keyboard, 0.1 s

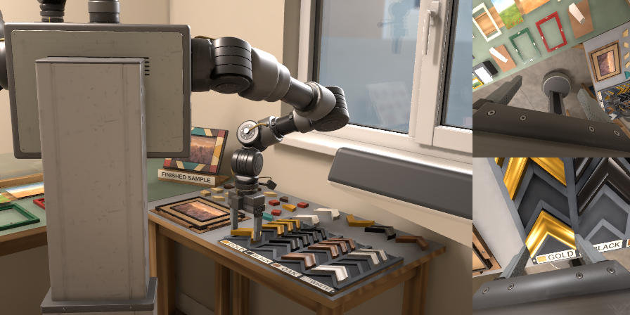R 36 588 1514, 0 100 -1, 66 -1 -75, 87. L -549 121 1697, 0 100 0, 100 0 8, 110. Base. Camera 619, 0 23 97, 100 -2 0

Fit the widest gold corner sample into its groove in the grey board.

R> f1 x10
